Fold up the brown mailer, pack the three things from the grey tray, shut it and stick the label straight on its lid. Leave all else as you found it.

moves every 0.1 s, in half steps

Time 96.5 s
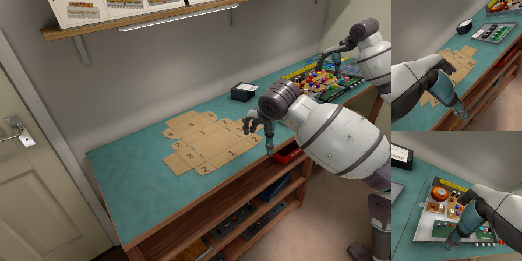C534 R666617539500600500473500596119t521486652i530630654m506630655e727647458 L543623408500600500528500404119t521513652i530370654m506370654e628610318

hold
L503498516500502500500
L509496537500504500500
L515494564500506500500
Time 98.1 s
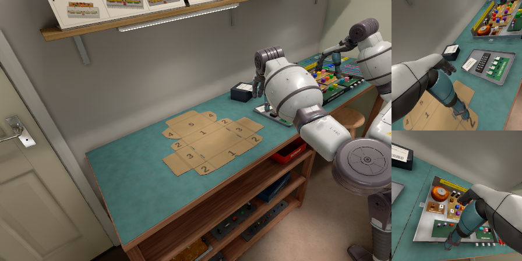C534 R666617539500600500473500596119t521486652i530630654m506630655e727647458 L563617476500600499503499400119t521514652i530370654m506370654e588600345

L560496586502512500500
L558496586502510500500
L558496586502510500500
L559496588502512500500
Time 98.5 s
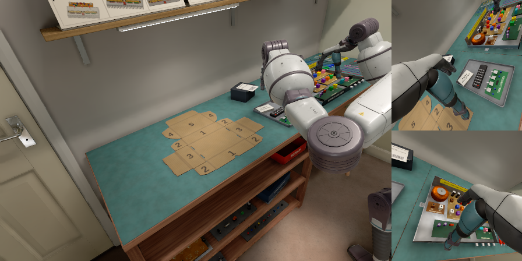C534 R666617539500600500473500596119t521486652i530630654m506630655e727647458 L575616494500600499495499400119t521514652i530370654m506370654e576592358

L559496588504512499500
L552496577504510499500e454450566
L543498561502508500500e464456556
L535498550502506498500e467446547
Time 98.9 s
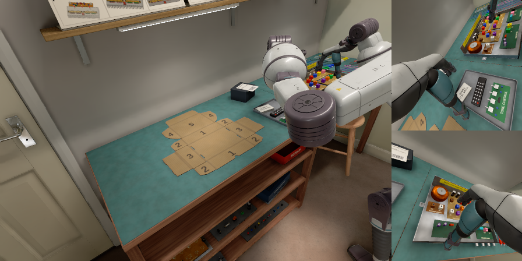C534 R666617540500600500473500596119t521486652i530630654m506630655e727647458 L585616509499600499488499401119t521514652i530370654m506370654e565580372

L530496547504506497500e472446544
L529498545502506498500
L527498544502504500500e497524547
L521500533502504500500e506542538
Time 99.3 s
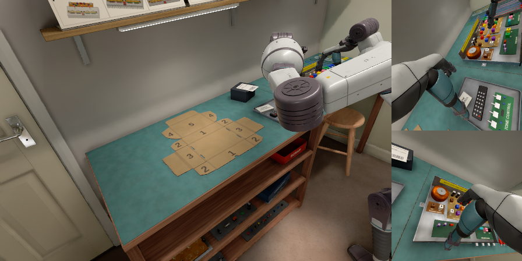C534 R666617539500600500473500596119t521486652i530630654m506630655e727647458 L591616518500600499485499401119t521514652i530370654m506370654e561574382

L511500516
hold
hold
hold
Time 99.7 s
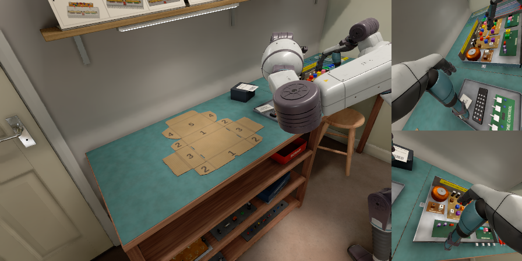C534 R666617539500600500473500596119t521486652i530630654m506630655e727647458 L592615519500600500484500401119t521514652i530370654m506370654e562577384

hold
B499502501
B498505502
B497508503
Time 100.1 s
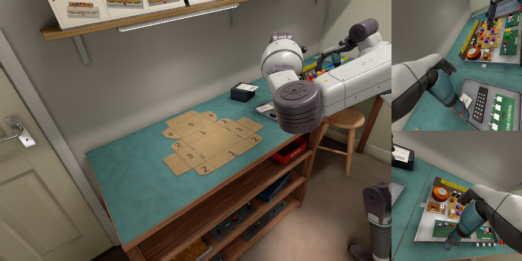C534 R665617539500600500472500596119t521486652i530630654m506630655e726647458 L590615518500600500484500401119t521514652i530370654m506370654e561577383

B496511503
B495513504
B494515505
B493517506
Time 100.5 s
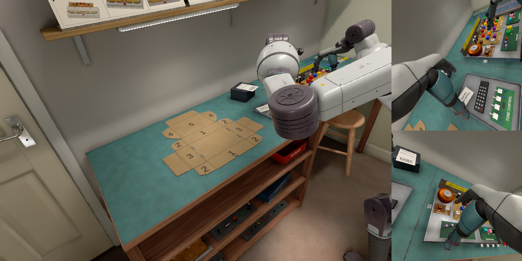C534 R658617534500600500471500596119t521486652i530630654m506630655e721647454 L584615513500600500486500401119t521514652i530370654m506370654e557577378

B492520506
B491522507
B490524508
B489526509
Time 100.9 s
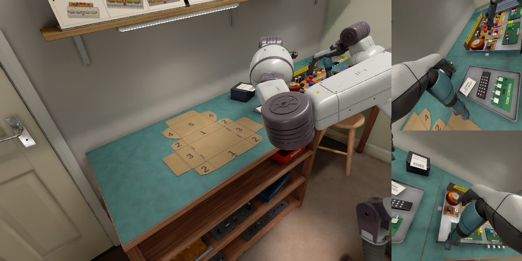C534 R647617526500600500469500595119t521486652i530630654m506630655e712647448 L574615503500600500488500401119t521514652i530370654m506370654e550577368

B489528509
B488530510
B487531511
B486533511
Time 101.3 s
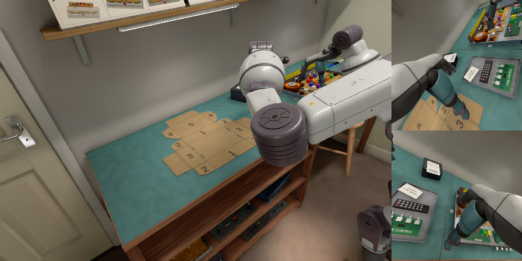C534 R633617515500600500466500594119t521486652i530630654m506630655e700647439 L560615490500600500491500400119t521514652i530370654m506370654e540577355

B486535512
B486536512
B485537512
B484538513
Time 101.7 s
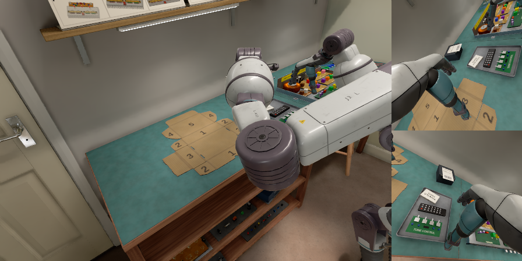C534 R616617501500600500463500593119t521486652i530630654m506630655e687647428 L544615473500600500494500400119t521514652i530370654m506370654e529577338

B484539513
B484540513
B483541513
B483541514
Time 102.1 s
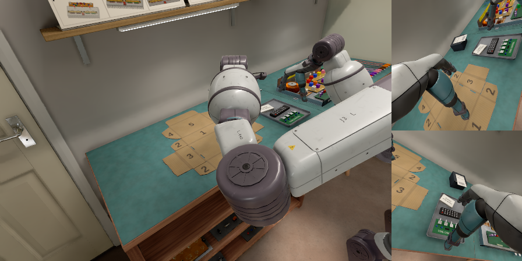C534 R598617485500600500459500591119t521486652i530630654m506630655e671647415 L527615454500600500498500400119t521514652i530370654m506370654e518577319

B483541514
B483541514
B483541514
B483541514
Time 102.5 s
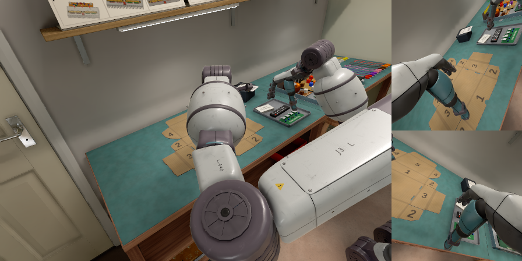C534 R580617468500600500456500590119t521486652i530630654m506630655e656647401 L510615434500600500502500400119t521514652i530370654m506370654e507577298

B483541514
B484541514
B484540513
B484539513
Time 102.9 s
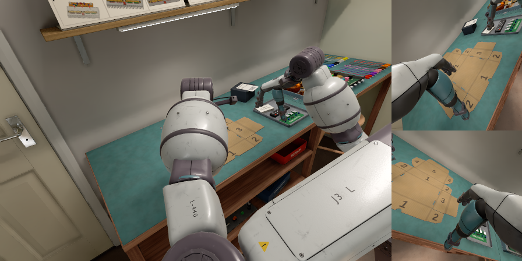C534 R563617450500600500452500588119t521486652i530630654m506630655e642647386 L495615414500600500506500400119t521514652i530370654m506370654e497577278

B484538513
B485537513
B486536512
B486534511
